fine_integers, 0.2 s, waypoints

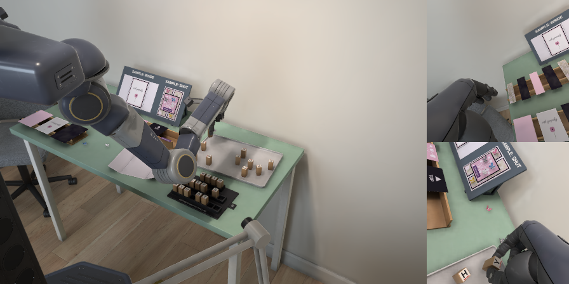R 569 -337 73, 0 0 -100, 89 46 0, 4, tips 15 33 124, 16 59 125, 6 44 67, -9 40 59, -21 40 54. L 455 329 321, 0 0 -100, -100 0 0, 96, tips 15 12 123, 21 -106 124, 4 -106 125, -13 -107 122, -28 -104 102. Base. Camera -504 -684 801, 78 25 -57, 30 -95 0
56876,-33658,7251,16256,26873,35,352,1534,3304,12376,1585,5899,12530,638,4413,6746,-943,3982,5941,-2077,3987,5381,45496,32926,32124,22197,-22192,-12,9600,1507,1204,12307,2107,-10567,12423,400,-10621,12530,-1251,-10689,12155,-2812,-10438,10221,0,0,0

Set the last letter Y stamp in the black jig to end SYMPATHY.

52802,-35162,8307,19945,24264,25,0,1635,4357,12079,1739,4881,12205,638,4413,6446,-943,4082,5741,-2077,3987,5181,45457,32925,32146,22208,-22201,1,9600,1507,1204,12307,2107,-10567,12423,400,-10621,12530,-1251,-10688,12155,-2812,-10438,10221,-4,4,2
